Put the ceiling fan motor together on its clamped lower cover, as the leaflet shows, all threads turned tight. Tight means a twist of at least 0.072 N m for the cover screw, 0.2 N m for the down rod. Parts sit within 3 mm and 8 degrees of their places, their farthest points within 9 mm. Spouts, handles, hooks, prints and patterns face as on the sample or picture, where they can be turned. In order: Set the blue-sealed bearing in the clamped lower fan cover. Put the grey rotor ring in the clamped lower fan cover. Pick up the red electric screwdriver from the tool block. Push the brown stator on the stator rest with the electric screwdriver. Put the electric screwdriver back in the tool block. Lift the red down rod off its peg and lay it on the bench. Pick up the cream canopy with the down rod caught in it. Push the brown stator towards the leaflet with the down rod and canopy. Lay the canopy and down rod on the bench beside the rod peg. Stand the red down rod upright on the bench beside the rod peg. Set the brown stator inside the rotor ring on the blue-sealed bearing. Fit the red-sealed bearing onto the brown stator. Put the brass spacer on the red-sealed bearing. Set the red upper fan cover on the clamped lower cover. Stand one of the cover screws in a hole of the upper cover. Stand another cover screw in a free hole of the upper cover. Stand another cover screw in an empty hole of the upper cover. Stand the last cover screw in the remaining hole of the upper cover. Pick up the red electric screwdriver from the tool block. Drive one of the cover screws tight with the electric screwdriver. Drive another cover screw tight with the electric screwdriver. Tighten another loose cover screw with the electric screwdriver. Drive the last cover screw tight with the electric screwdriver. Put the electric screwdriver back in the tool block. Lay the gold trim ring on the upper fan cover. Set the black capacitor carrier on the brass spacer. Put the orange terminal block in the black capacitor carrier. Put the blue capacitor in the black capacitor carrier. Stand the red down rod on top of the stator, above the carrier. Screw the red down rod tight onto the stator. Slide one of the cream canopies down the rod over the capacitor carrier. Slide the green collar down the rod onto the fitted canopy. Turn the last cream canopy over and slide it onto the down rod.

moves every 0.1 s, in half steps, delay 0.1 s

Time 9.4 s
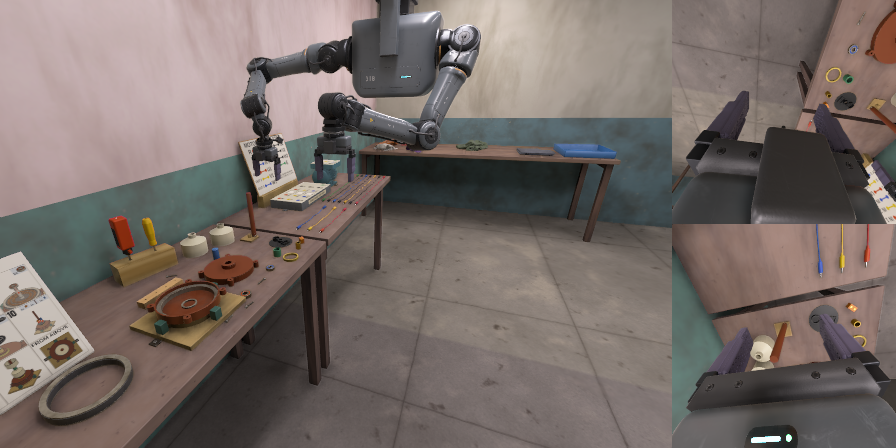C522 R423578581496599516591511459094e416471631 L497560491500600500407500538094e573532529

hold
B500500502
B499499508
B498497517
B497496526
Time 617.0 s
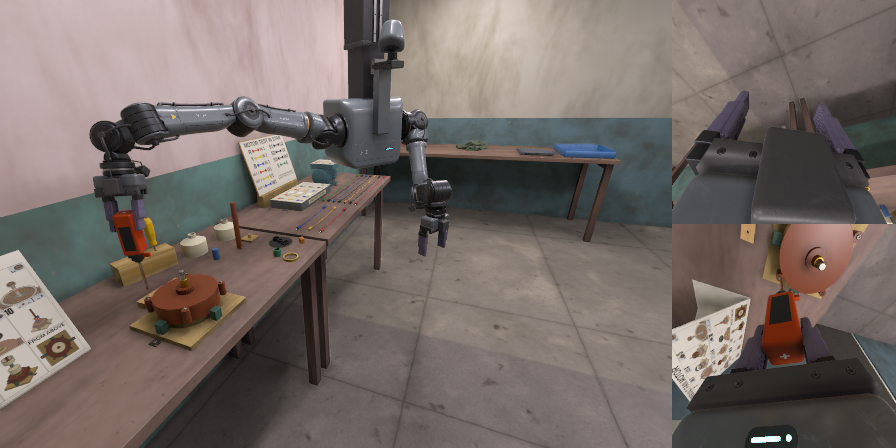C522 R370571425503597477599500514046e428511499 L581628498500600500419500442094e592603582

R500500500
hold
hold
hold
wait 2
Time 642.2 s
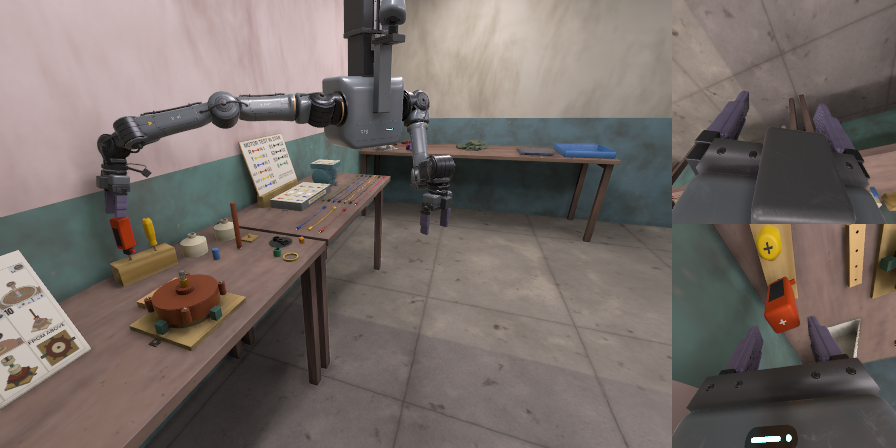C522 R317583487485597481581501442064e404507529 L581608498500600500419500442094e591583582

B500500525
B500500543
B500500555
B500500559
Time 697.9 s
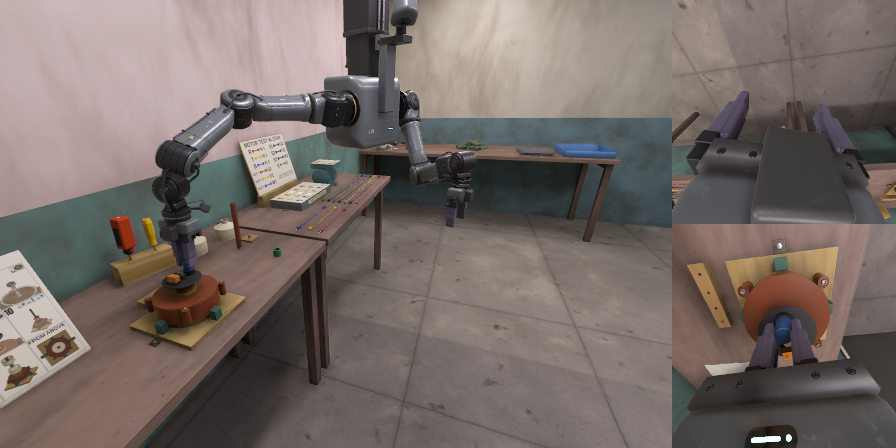C522 R392605440499600495595500470023e422506506 L605608513500600500435500424094e594583598

R502514501
R504518501
R503520503
hold
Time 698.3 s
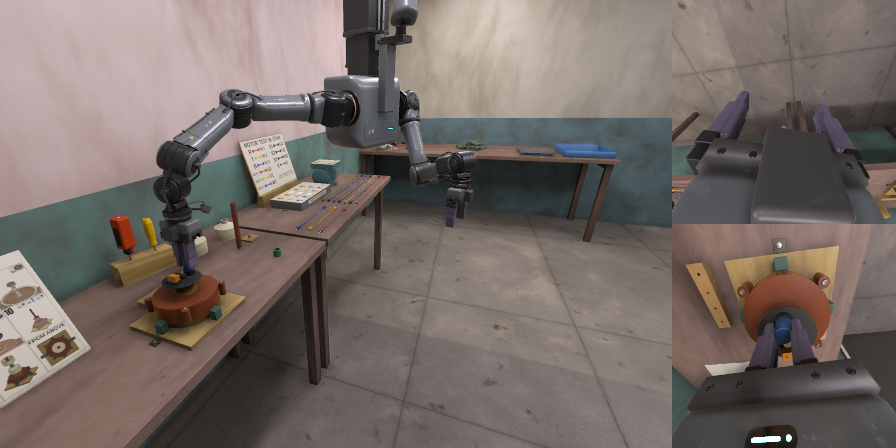C522 R392605440499600494595500470023e421505507 L605608513500600500435500424094e594583598

hold
R502516501
R503514499504500499500
R501508498506500500500
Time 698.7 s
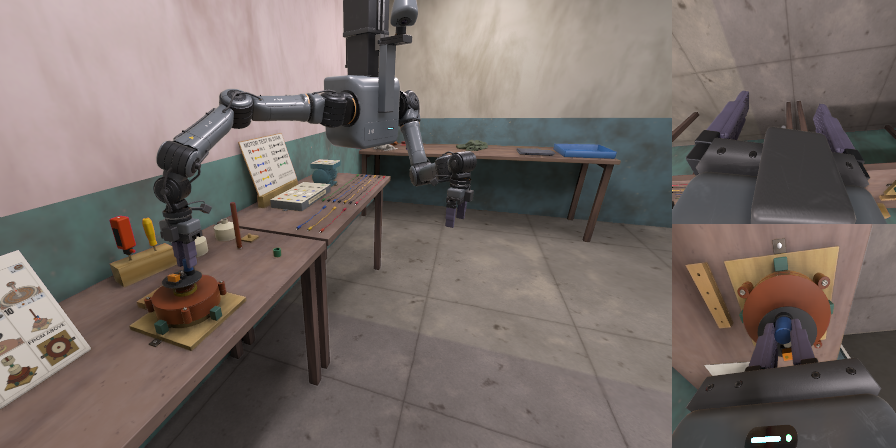C522 R392605440499600496595499470023e422506506 L605608513500600500435500424094e594583598

R501504496506500500500
R499502496505500497500
R499500496504500499514
hold
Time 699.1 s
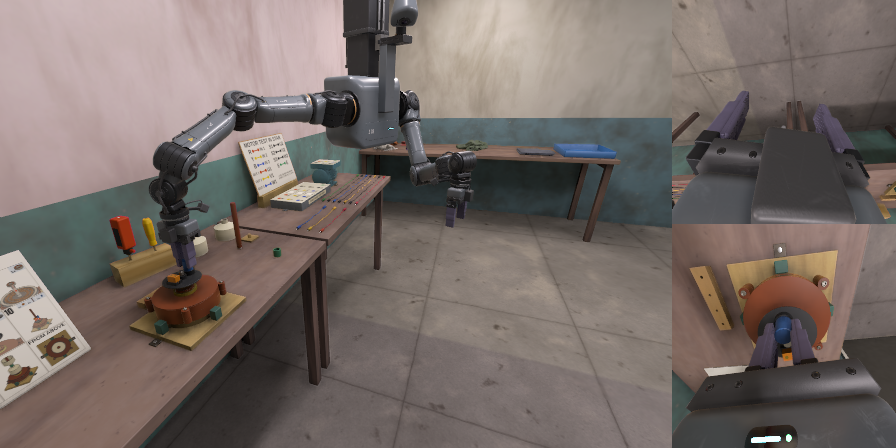C522 R392605440500600500595500469023e425507501 L605608514500600500435500424094e594583598

hold
hold
hold
R500500500
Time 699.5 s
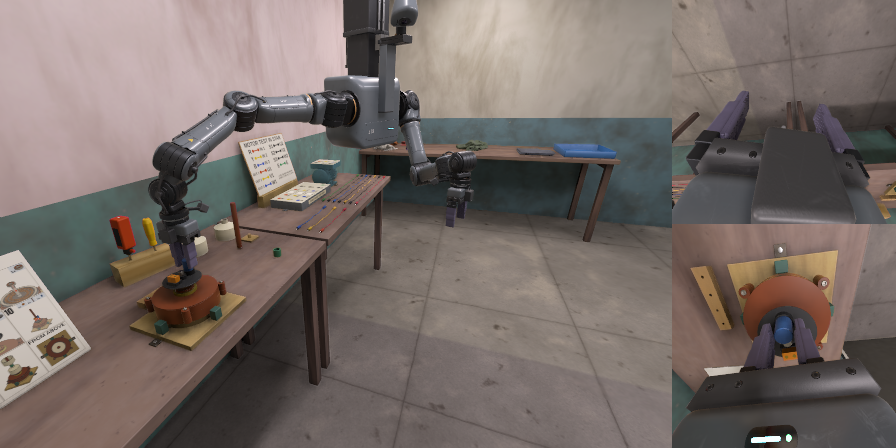C522 R392605440500600500595500470037e425507501 L605608514500600500435500424094e594583598

R500496500
R500482500
R499464502
R498450512
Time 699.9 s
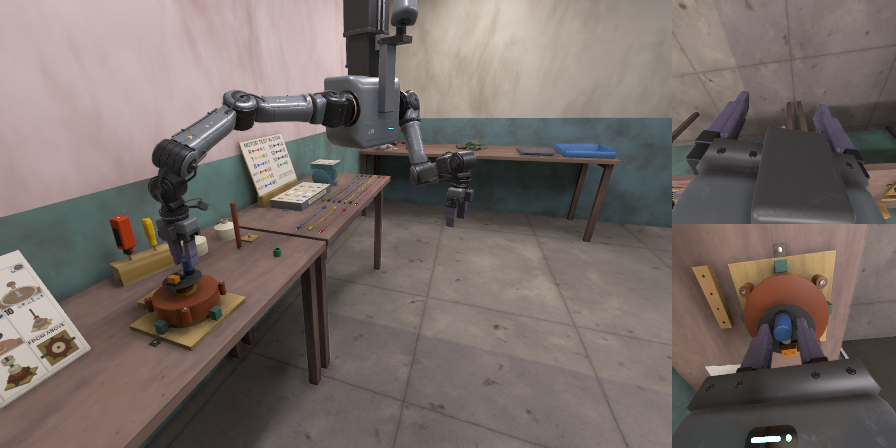C522 R392601440500600500595500470037e424505502 L605608514500600500435500424094e594583598

R500444525
R500448552
R501458570501502498500e464454579
R502482559e479458558
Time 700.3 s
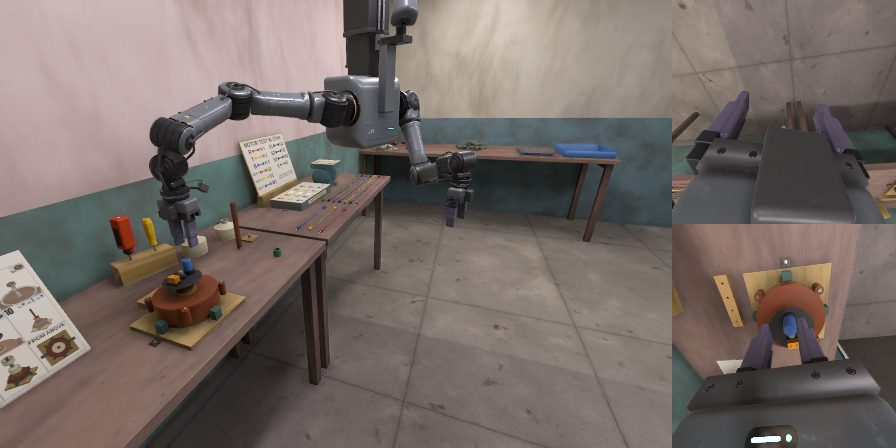C522 R392589450500600500595500469037e418497516 L605608514500600500435500424094e594583598

R504502535
R501508515
hold
hold
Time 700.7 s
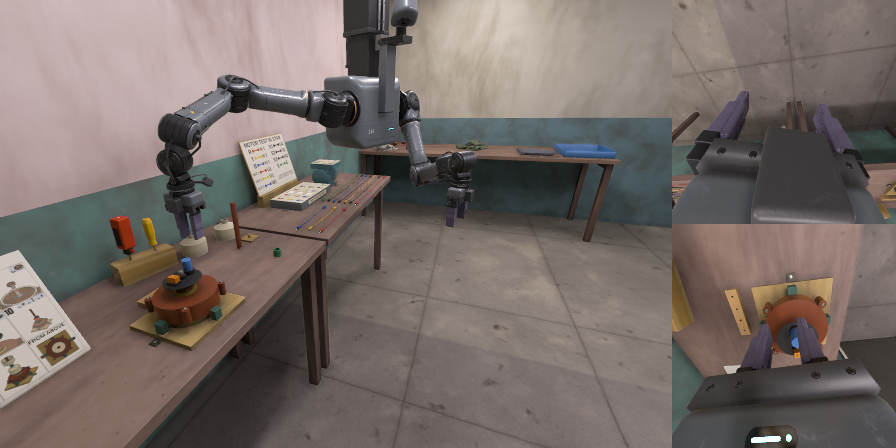C522 R392590455500600500595500469037e416494520 L605608514500600500435500424094e594583598

R500500500
B500500499
B504503492
B510507479
B517511464
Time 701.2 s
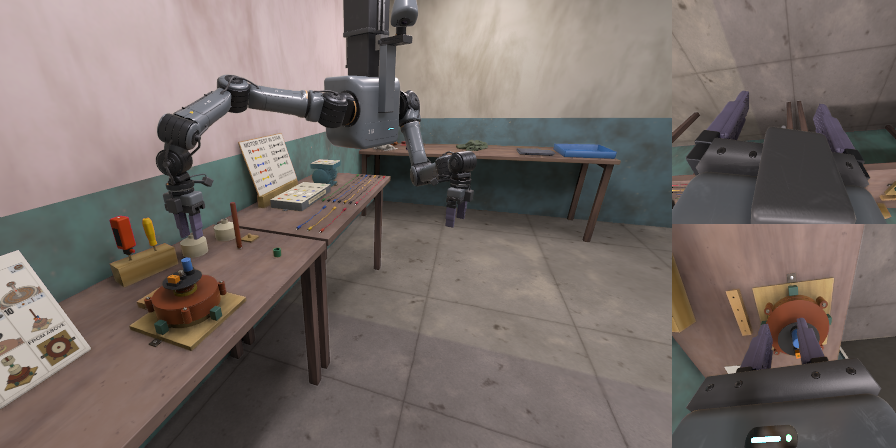C522 R391590457500600500594500467037e416494523 L604608512500600500434500425094e597583596

B524515451
B529518440
B532520433
B534521430
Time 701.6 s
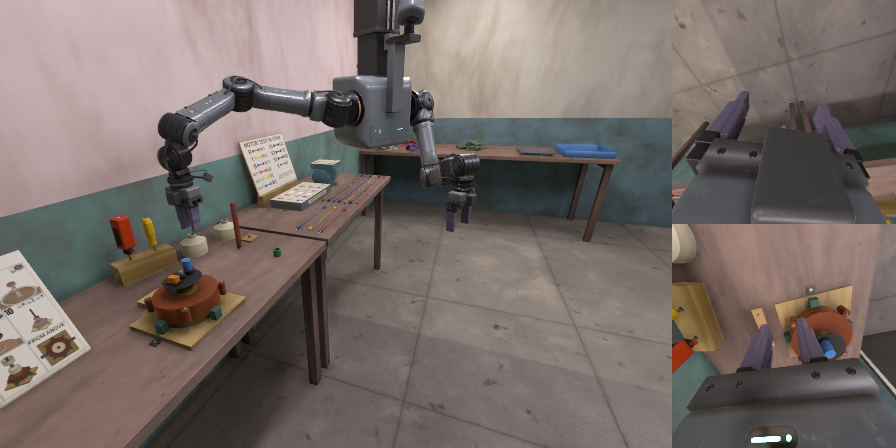C522 R382590478501600500588500452037e418494541 L602608498500600500423500436094e608583580

B534521430
B532519433
B528517440
B524515451
